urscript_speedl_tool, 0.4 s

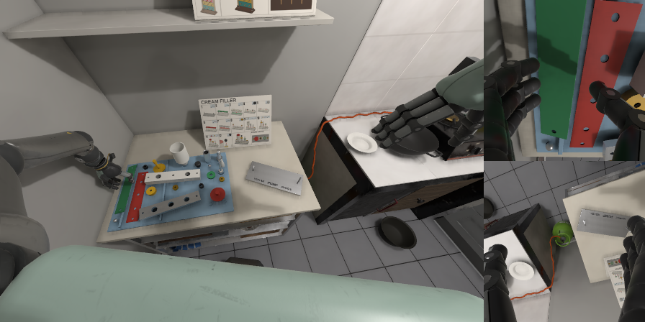R 377 242 244, 0 100 0, -99 0 10, 126, tips 0 -75 145, 23 74 147, 0 74 147, -23 74 147. L -600 723 404, 4 100 0, 99 -4 17, 54, tips 0 37 145, 23 -35 147, 0 -34 147, -23 -34 147. Base. Camera 1603, 0 80 60, 100 0 0

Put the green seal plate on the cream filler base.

speedl(in_tool([0.000, 0.000, 0.000, 0.00, 0.00, 0.00]), a=5) # right
rq_move(0) # right
set_thumb([0.000, 0.000, 0.000]) # right
set_index([0.000, 0.000, 0.000]) # right
set_middle([0.000, 0.000, 0.000]) # right
set_ring([0.000, 0.000, 0.000]) # right
speedl(in_tool([-0.005, -0.013, 0.018, -0.05, 0.00, -0.02]), a=5) # left
rq_move(146) # left
set_thumb([0.000, 0.000, 0.000]) # left
set_index([0.000, 0.000, 0.000]) # left
set_middle([0.000, 0.000, 0.000]) # left
set_ring([0.000, 0.000, 0.000]) # left
set_base([0.000, 0.000, 0.000])
